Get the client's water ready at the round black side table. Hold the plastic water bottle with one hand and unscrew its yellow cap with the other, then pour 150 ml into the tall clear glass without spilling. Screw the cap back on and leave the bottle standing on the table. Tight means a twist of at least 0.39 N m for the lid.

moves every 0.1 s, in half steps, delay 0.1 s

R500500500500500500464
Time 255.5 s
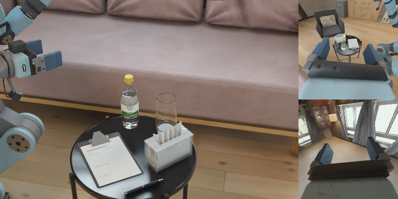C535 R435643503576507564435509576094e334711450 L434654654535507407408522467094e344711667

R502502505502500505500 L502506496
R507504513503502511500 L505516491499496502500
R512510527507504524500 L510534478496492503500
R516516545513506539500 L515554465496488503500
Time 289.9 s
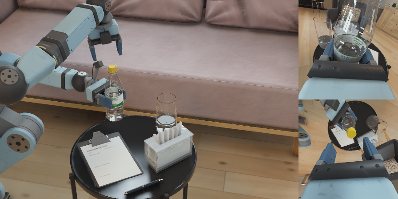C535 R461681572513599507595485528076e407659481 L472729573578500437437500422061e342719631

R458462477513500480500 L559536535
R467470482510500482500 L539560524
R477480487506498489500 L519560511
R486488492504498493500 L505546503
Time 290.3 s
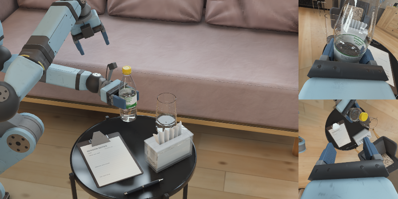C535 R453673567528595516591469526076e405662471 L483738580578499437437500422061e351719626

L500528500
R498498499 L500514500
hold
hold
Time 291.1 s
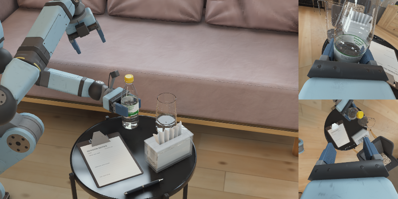C535 R451672566530594517590466527076e405662470 L484744580578500437437500422076e352719623

hold
L494502503
L484500512
L470500525
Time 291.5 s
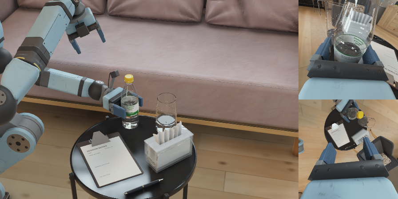C535 R451672566530594517590467527076e405662470 L483744580578500437437500422084e350719624

L451500539
L435492551
L430478557e426496555
Re497506505 L436468554e432492556
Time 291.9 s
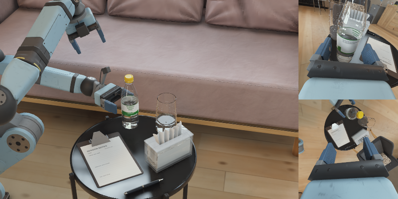C535 R451672566530594517590467526076e405662470 L471743590578500437437500422084e336719633

L450462541
L467464527
L479474518
L488486509
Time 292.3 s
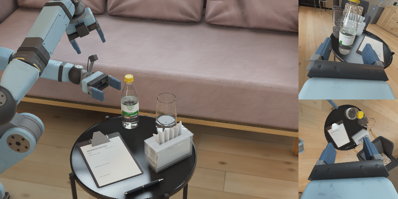C535 R451672566530594517590467527076e404663471 L461735598578500437437500422084e327717641

hold
hold
hold
hold
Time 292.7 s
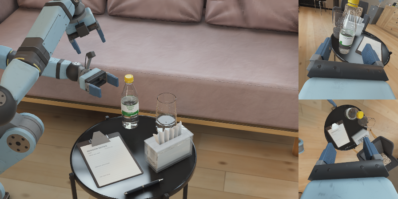C535 R451672566530594517590467527076e404663471 L460734599578500437437500422084e326717641

hold
hold
hold
hold
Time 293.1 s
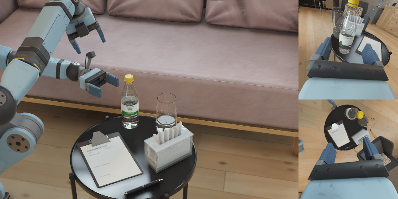C535 R451672566530594517590467527076e404663471 L460734599578500437437500422084e326717641

hold
hold
hold
hold
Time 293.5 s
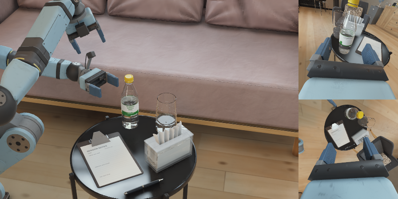C535 R451672566530594517590466527076e404663471 L460734599578500437437500422084e326717641

hold
hold
hold
hold
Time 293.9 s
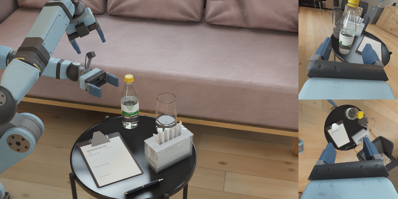C535 R451672566530594517590467527076e404663471 L460734598578500437437500422084e326717641

done
